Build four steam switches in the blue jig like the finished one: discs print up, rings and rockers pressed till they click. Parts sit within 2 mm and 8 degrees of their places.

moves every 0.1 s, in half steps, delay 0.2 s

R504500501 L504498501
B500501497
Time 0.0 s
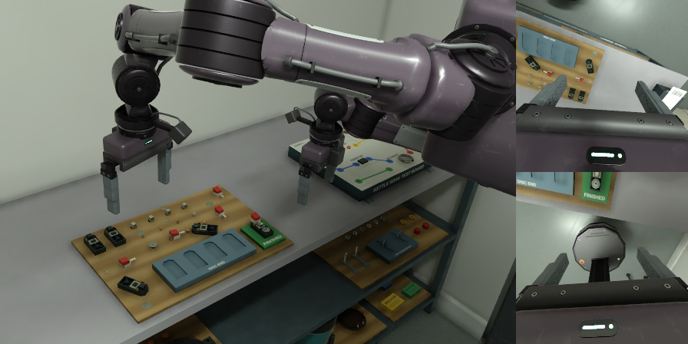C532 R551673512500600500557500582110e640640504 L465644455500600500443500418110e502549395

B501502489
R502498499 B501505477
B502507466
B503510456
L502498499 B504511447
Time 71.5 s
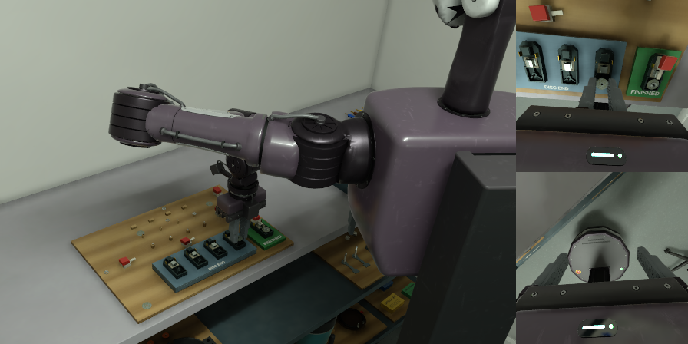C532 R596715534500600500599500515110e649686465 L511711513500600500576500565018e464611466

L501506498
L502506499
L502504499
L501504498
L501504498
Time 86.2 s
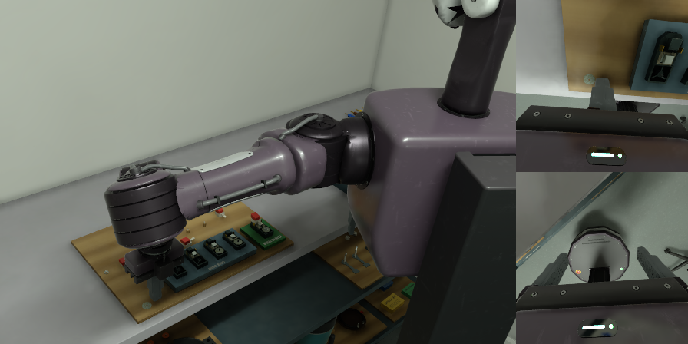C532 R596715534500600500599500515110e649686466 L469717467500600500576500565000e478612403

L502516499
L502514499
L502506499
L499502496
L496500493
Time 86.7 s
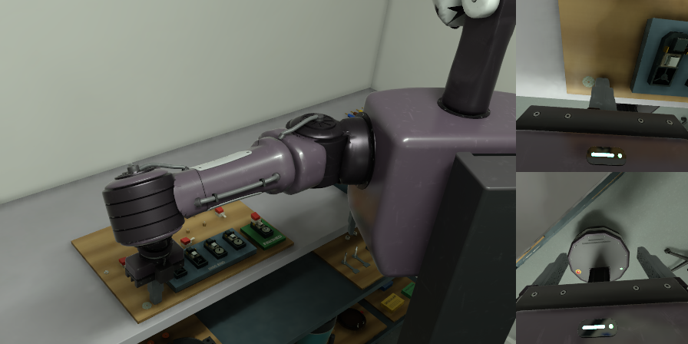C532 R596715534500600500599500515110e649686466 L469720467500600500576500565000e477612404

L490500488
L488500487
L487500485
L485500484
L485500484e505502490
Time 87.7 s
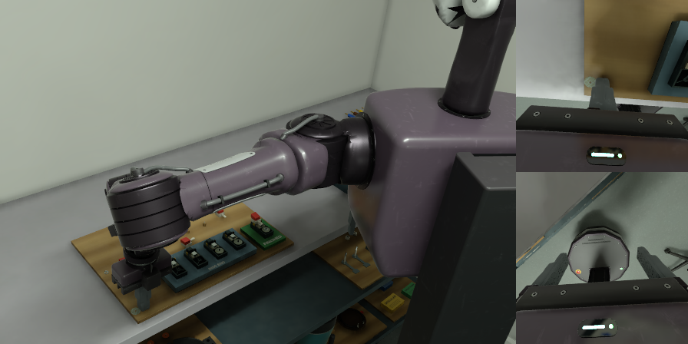C532 R596715534500600500599500515110e649686466 L463720462500600500576500565000e480611401

Le502502499
hold
hold
hold
L504494501
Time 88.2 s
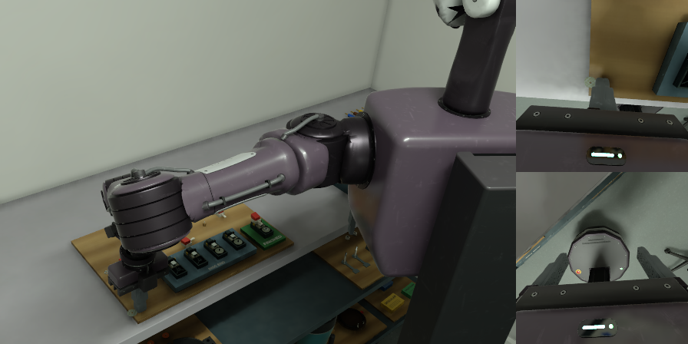C532 R596715534500600500599500515110e649686466 L462720461500600500576500565000e480611401

L505488503500496500527
L502488499500472500500
L496494493500444500500e506512494
L490496488500424500500e509516489
L488498487500410500500e509516489
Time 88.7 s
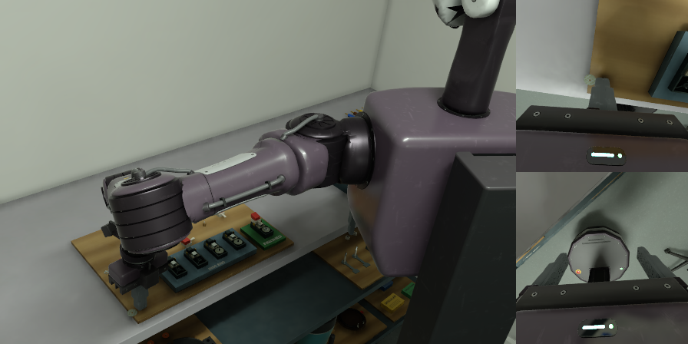C532 R596715534500600500599500515110e649686466 L462719461500600500560500580013e481612400

L485498486500404500500e511520488
L485498486500404500500e512524490
L487498485500406500500e512522490
L487500485500408500500
L490500488500420500500e500498500
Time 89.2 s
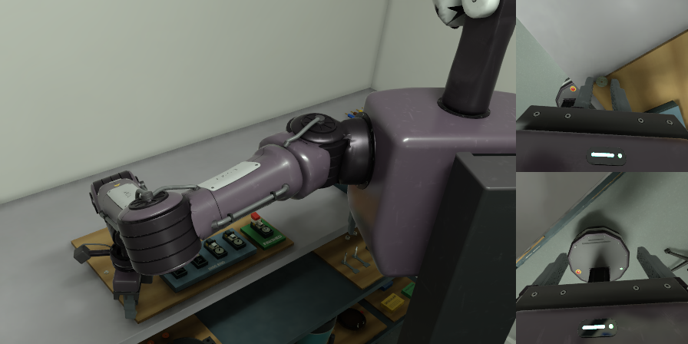C532 R596715534500600500599500515110e649686466 L457718458500600500476500597027e484618396

L493500492500438500500e497492503
L496504495499466502500e497498503
L499506498
L502506499500500500500
L504506499
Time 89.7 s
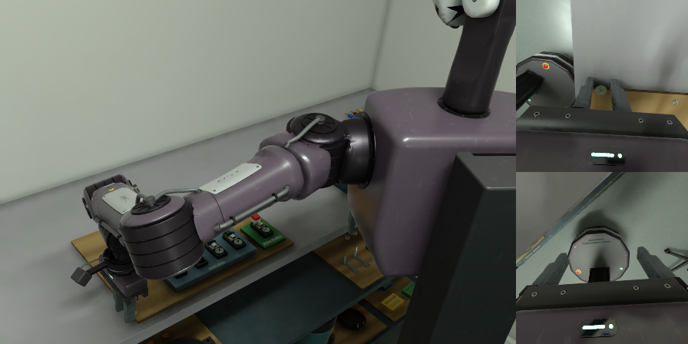C532 R596715534500600500599500515110e649686466 L455720456499600500435500576027e484618396

L504502501
L505500503
L507498502
L504498501500500500489
hold
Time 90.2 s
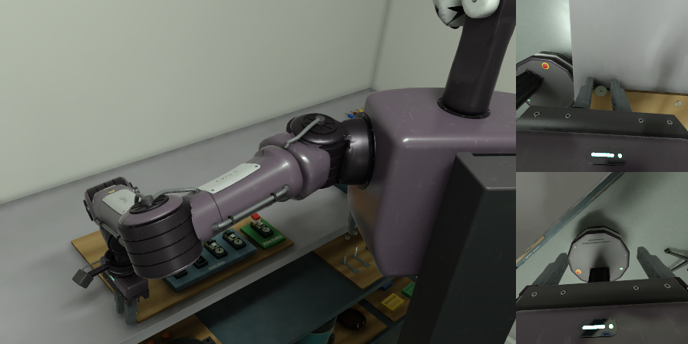C532 R596715534500600500599500515110e649686466 L456721456500600500435500576027e484618397

hold
hold
hold
hold
hold
hold
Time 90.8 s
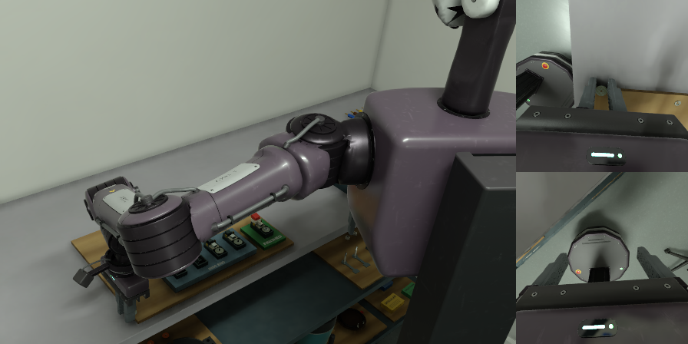C532 R596715534500600500599500515110e649686466 L456721457500600500435500576018e484618397

L504494499
L503488497
L504488499
L504488501500502500500
L513476515500518500500
L526462532500538500500e485476513
L544464554500560500500e469466530
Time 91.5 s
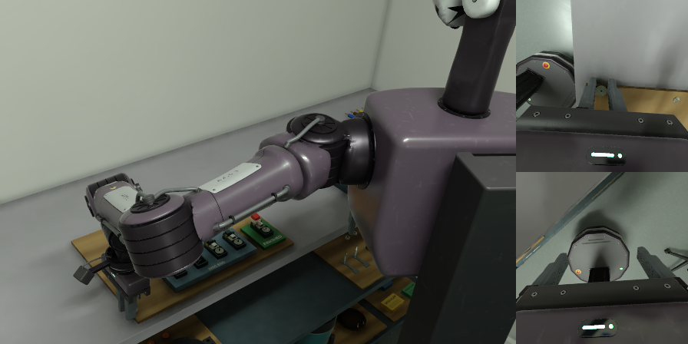C532 R596715534500600500599500515110e649686466 L457718457500600500437500578018e484617397

L556476569500576500500e462480545
L563482575500584500500e459496552
L563484575500586500500
L562490573500586500500
L562496573500584500500
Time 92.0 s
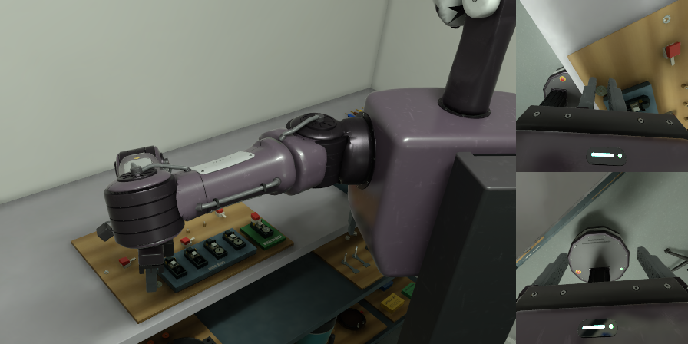C532 R596715534500600500599500515110e649686466 L470711474500600500497500600018e474612409

L558498572502580499500
L553498565502574499500
L542500550500556500500
L528504531500536500500
L515504514502520499500
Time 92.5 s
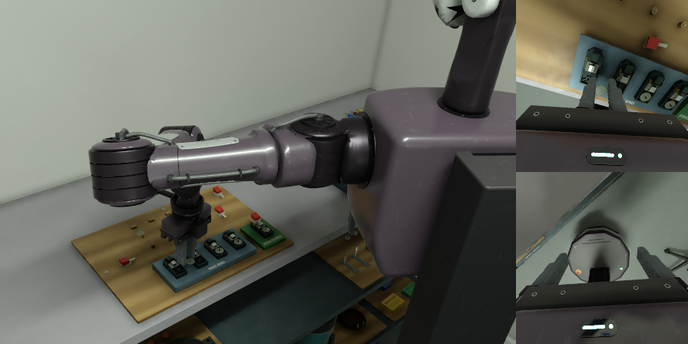C532 R596715534500600500599500515110e649686465 L485710494500600500567500575018e465612431

L508500506502508499500
L504498501500502500500
hold
hold
L502502499
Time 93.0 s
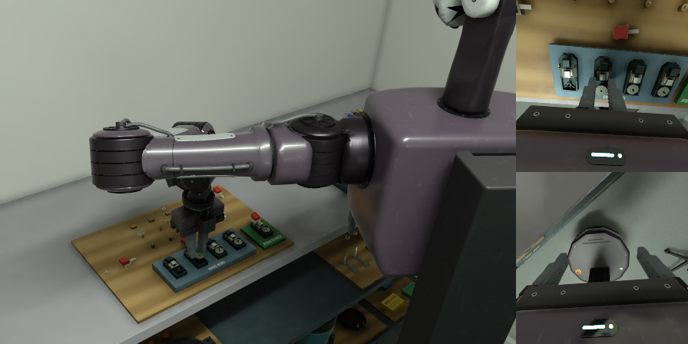C532 R596715534500600500599500515110e650686465 L488711497500600500576500565018e464612434

L501506498
L501506498
L501504498
L502502499
L502502499
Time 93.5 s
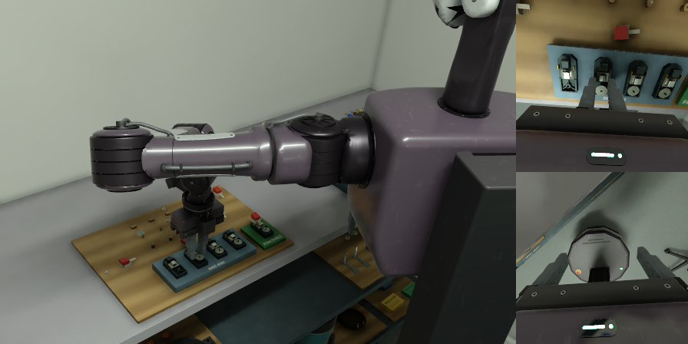C532 R596715534500600500599500515110e649686465 L488712497500600500576500565018e464613435

hold
hold
hold
L501500498
L501502498501500502505
hold
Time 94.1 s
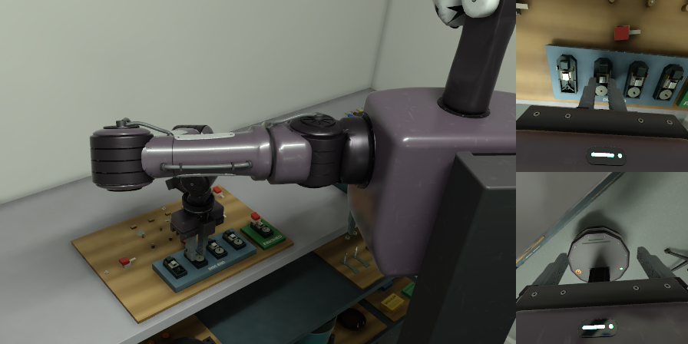C532 R596715534500600500599500515110e649686465 L487713497500600500576500565018e464613435

L502498499
hold
hold
hold
L502482499
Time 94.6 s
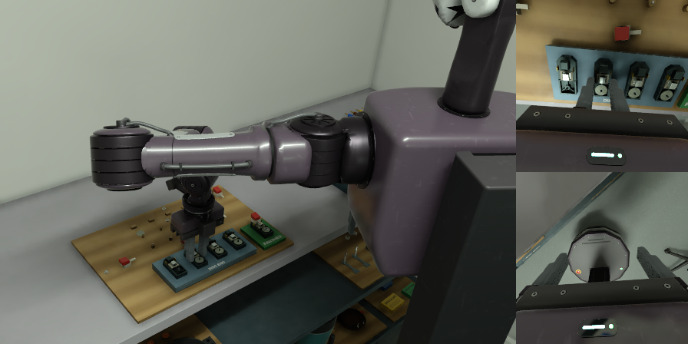C532 R596715534500600500599500515110e649686465 L487713497499600500576500565023e464613435

L499468502500502500477
L480476517500506500500
L459492538500510500500
L430502565500516500500
L411508584500522500500
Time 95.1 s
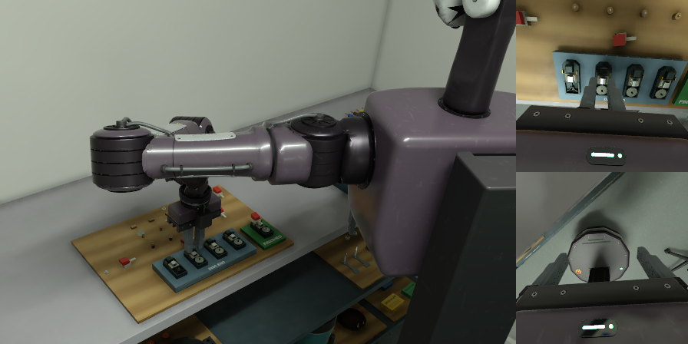C532 R596715534500600500599500515110e649686465 L483709501499600500579500562002e464612436

L405516587500524500500
L413522579500522500500e500502582
L434520558500516500500e503500570
L459516538501510502500
L478510517501506502500
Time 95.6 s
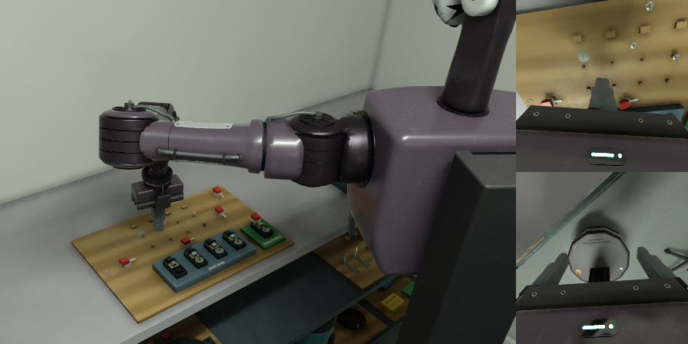C532 R596715534500600500599500515110e650686465 L459714523501600499589500546000e463613456

L492504507
L498500501
hold
hold
hold
L503506497
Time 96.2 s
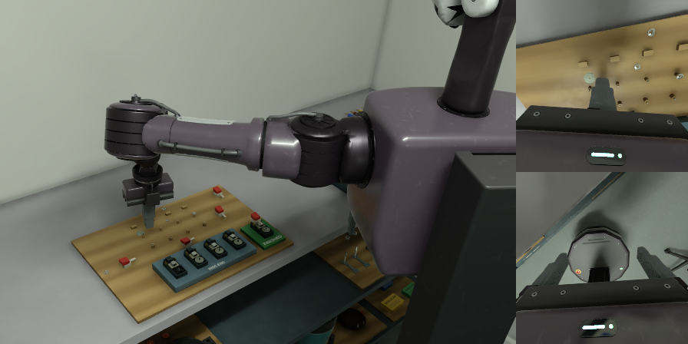C532 R596715534500600500599500515110e650686465 L456716526500600500590500543000e463614460

L503514497
L501516498
L502514499
L504510499
L502506499
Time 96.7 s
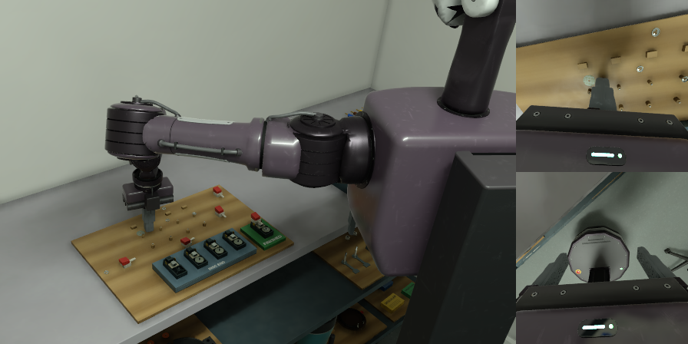C532 R596715534500600500599500515110e650686465 L456720525500600500590500543000e464615461

L497500497
L494500494
L487500491
L482500489
L479500487
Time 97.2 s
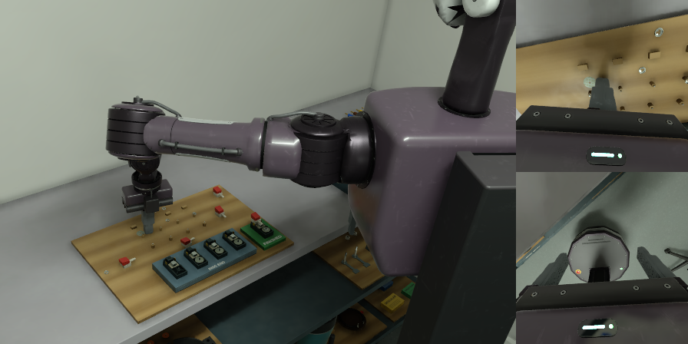C532 R596715534500600500599500515110e650686465 L455720525500600500590500543000e463615460

L479500486
L479500486500504500500
L481500487500512500500
L485500486501536502500
L489500485500562500500
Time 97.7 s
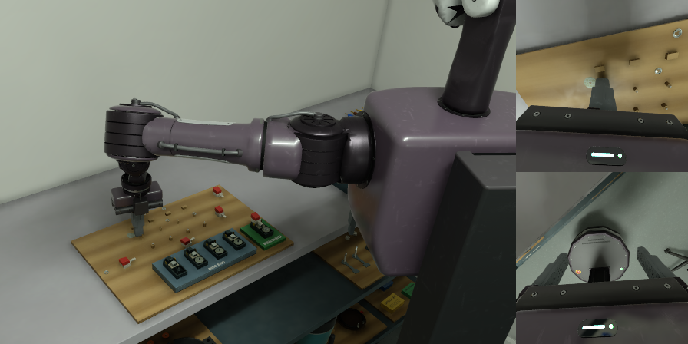C532 R596715534500600500599500515110e650686465 L449720522500600500592500540000e463615458

L488500483500574500500
L485500484500574500500
L485500486500574500500
L484500490500576500500
L484500495501576502500
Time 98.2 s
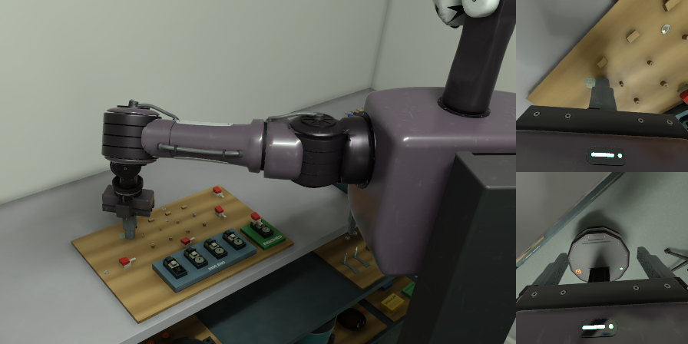C532 R596715534500600500599500515110e650686465 L445720518500600500597500476000e463615456

L483500499501572502500e500494513
L482500501500558500500
L481500508500542500500
L483500512500522500500
L486500517
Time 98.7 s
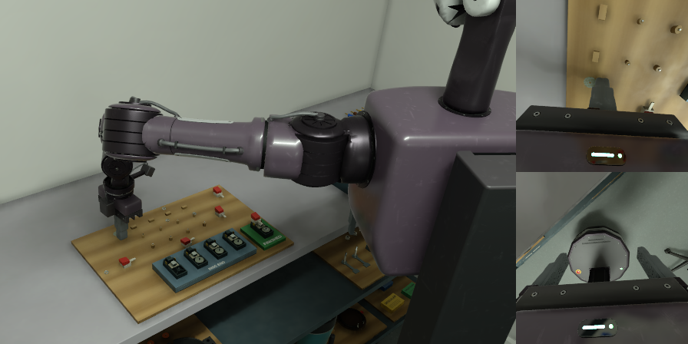C532 R596715534500600500599500515110e650686465 L440720518500600500567500426000e463614458

L489500518
L489500518
L490500514501500502500
L493500511
L494500508
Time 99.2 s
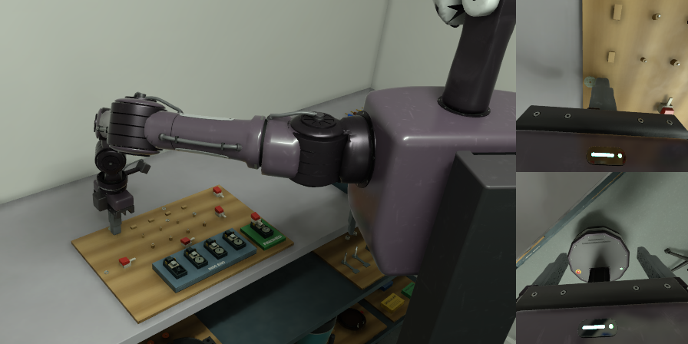C532 R596715534500600500599500515110e650686465 L436720523500600500565500424000e464614464

L495500506
L499500502500500500500
hold
L502500499
hold
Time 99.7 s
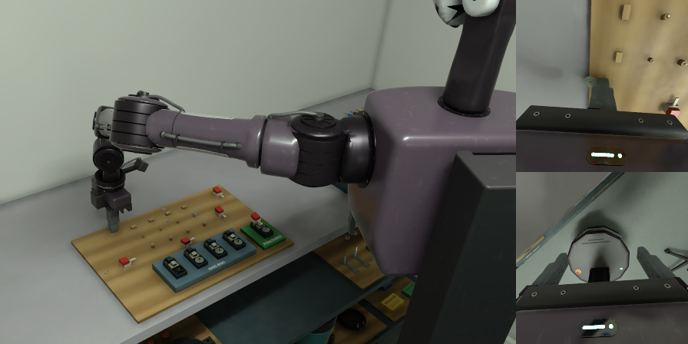C532 R596715534500600500599500515110e650686465 L434720524500600500565500424000e465615466

L504498499
L505492496
L506488494500496500527
L501488498500472500500
L495492506500444500500
L493496512500422500500
L492498515501410502500
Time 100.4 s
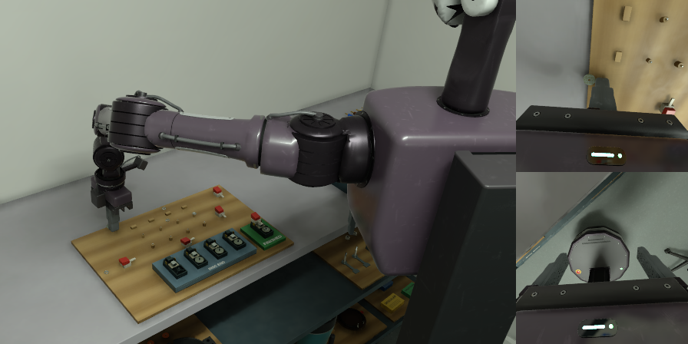C532 R596715534500600500599500515110e650686465 L434719524500600500575500434000e464615466

L490498514501406502500
L490496514500404500500
L491496511500404500500
L491498513501406502500e510508526
L493500511501420502500
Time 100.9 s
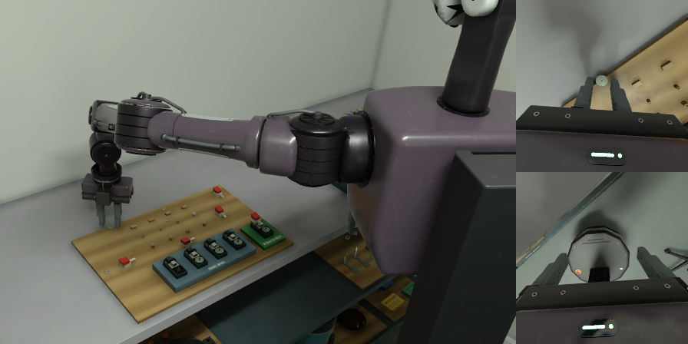C532 R596715534500600500599500515110e650686465 L431718528500600500599500515027e466618471

L495500510502440499500
L497502503500466500500
L501504498
L503504497
L503504497
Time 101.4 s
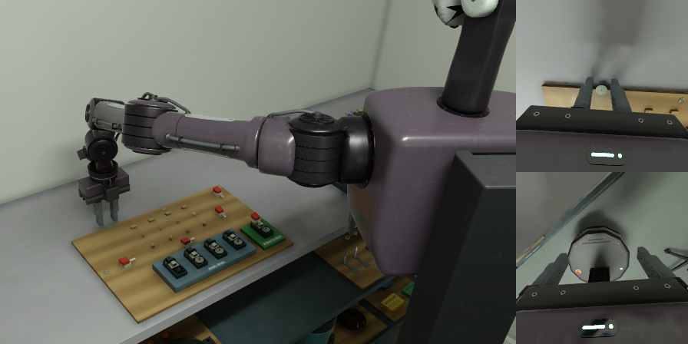C532 R596715534500600500599500515110e650686465 L429719531500600500576500565027e468620475

L505502496
L506500494
L506498494
L505498494502500499489
hold
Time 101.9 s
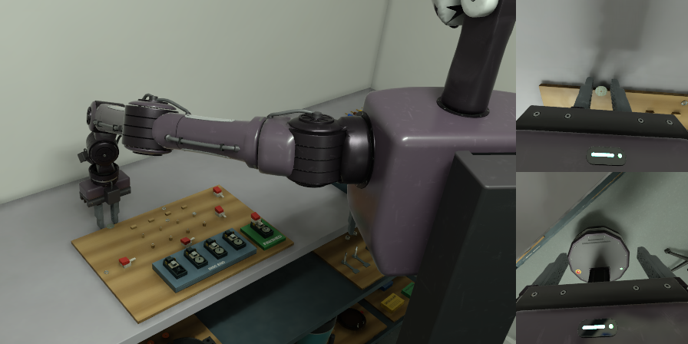C532 R596715534500600500599500515110e650686465 L430721530500600500576500565027e467620474

hold
hold
hold
hold
hold
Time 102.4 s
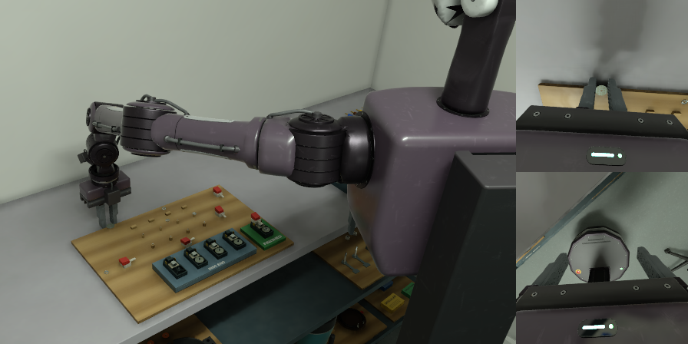C532 R596715534500600500599500515110e650686465 L430721530500600500576500565018e467620473

hold
L503492497
L501488498
L504488499
L507486496
L522472483
L539460463
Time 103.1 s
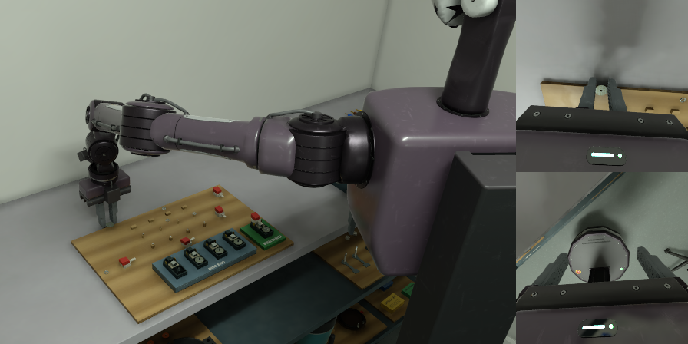C532 R596715534500600500599500515110e650686465 L430719530500600500576500565018e467619472

L563466439
L584480424
L592488418
L593488420
L593490420
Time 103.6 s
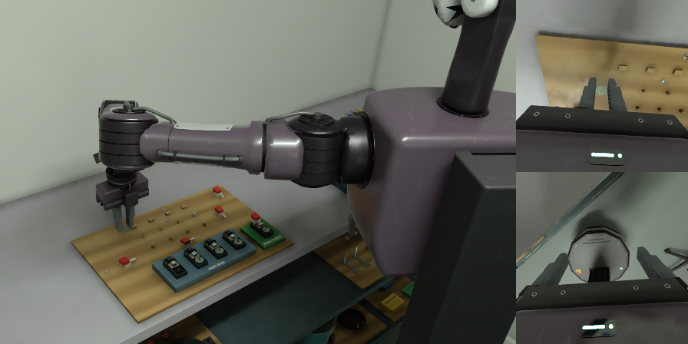C532 R596715534500600500599500515110e650686465 L447712514500600501576500565018e463614447

L593490420
L589494421
L580498427e516496437
Re496500501 L561502446
L539504465e507498475
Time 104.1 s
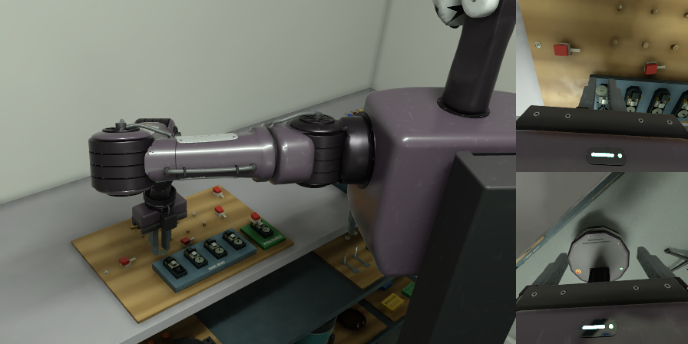C532 R596715534500600500599500515110e649687466 L471710493500600501576500565018e466610426

L521502481
L512502490
hold
hold
hold
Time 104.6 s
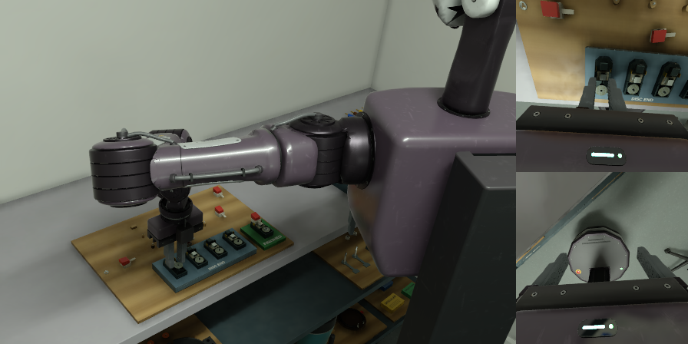C532 R596715534500600500599500515110e649686465 L477711488500600500576500565018e468610422

L502502499
L502506499
L501506498
L501504498
L504502499
L504502499
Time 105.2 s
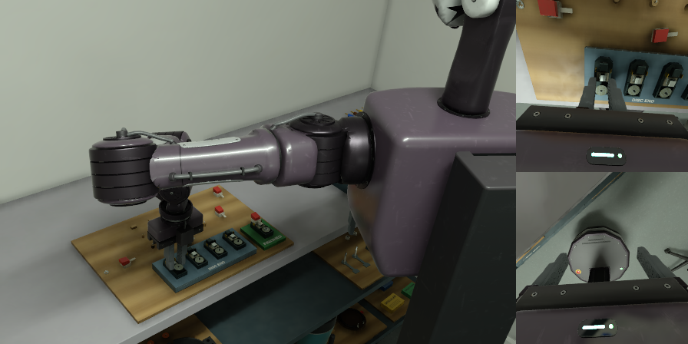C532 R596715534500600500599500515110e649686465 L477713488500600500576500565018e467610422

hold
L501500498
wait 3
L502500499500500500505
hold
hold
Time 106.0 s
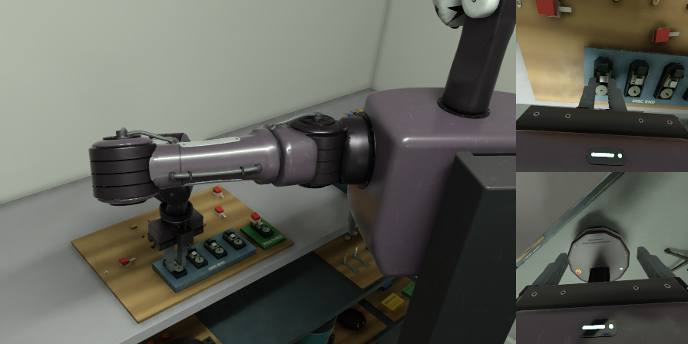C532 R596715534500600500599500515110e649686465 L477713488500600500576500565018e467610423

hold
L501498498
hold
hold
hold
L502482499
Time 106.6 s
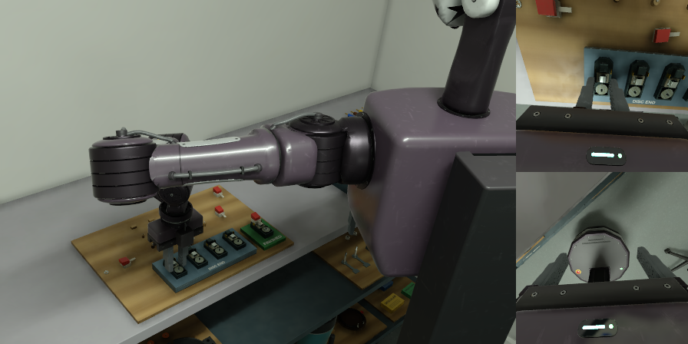C532 R596715534500600500599500515110e649686465 L477713488500600500576500565023e467610423

L501468502500500500494
L497476524
L492494550
L484502584
L477506609
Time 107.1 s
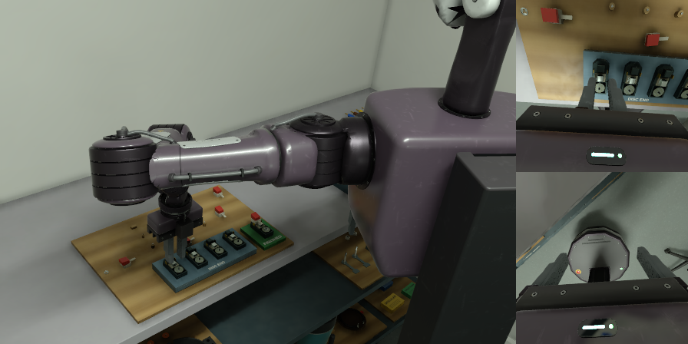C532 R596715534500600500599500515110e649686465 L475710495500600500576500565017e466610427

L475508618501498502500
L477512616
L478512611e505512611
L478512601e513510605
L483512576e515508583
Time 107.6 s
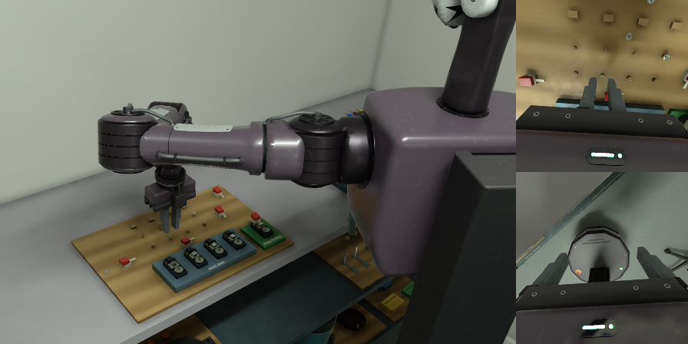C532 R596715534500600500599500515110e649686465 L469713525500600500576500565017e463615457

L491514547
L495508525
L499504509
L501500502
hold
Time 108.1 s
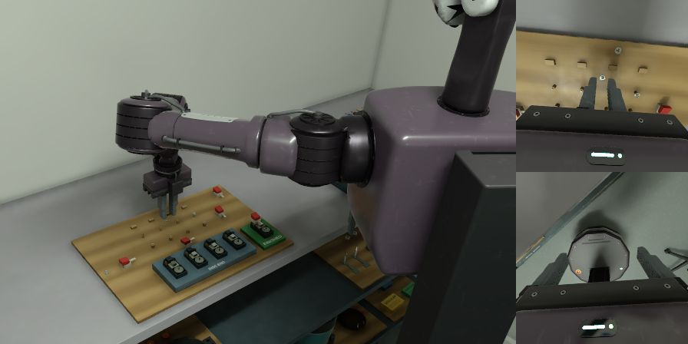C532 R596715534500600500599500515110e649686465 L465716537500600500576500565017e466616470

hold
L501512498
L501524498
L503522497
L502510499
L502502499
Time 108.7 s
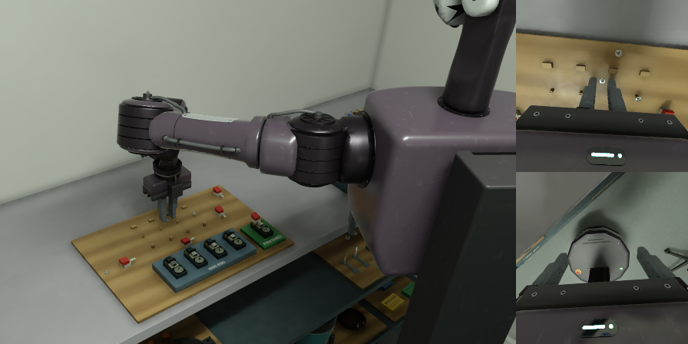C532 R596715534500600500599500515110e649686465 L465720538500600500576500565017e466618471

hold
hold
L502500499500500500491
hold
hold
hold
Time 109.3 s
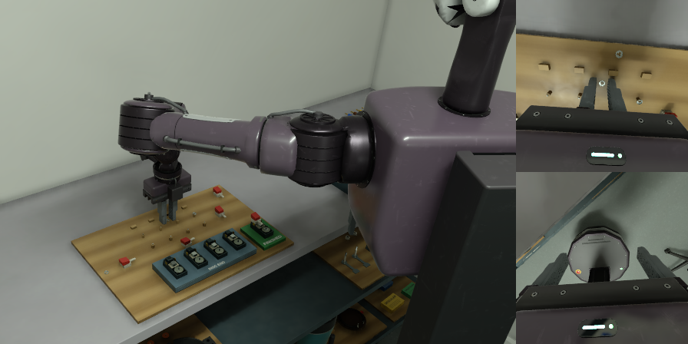C532 R596715534500600500599500515110e649686465 L466720538500600500576500565017e466618471

hold
hold
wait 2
L501476498
L507454496
L525458486
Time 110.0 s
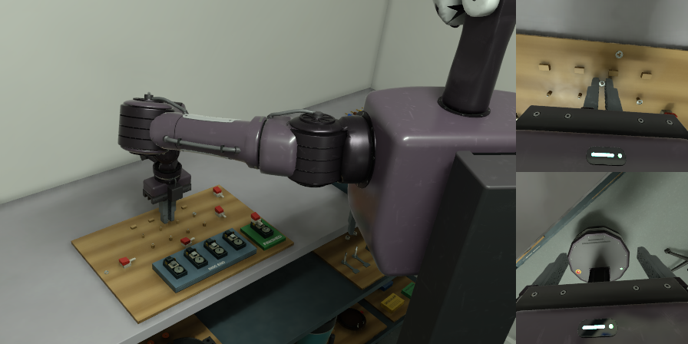C532 R596715534500600500599500515110e649686465 L465719538500600500576500565009e466618470

L549478470
L578486455
L600486444
L609484440
L609486440
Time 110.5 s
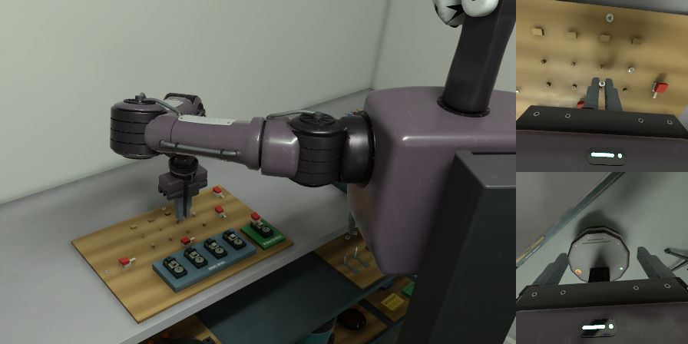C532 R596715534500600500599500515110e649686465 L481712529500600500576500565009e464616462

L605492441
L597498447
L574500461
L546500473
L524502484
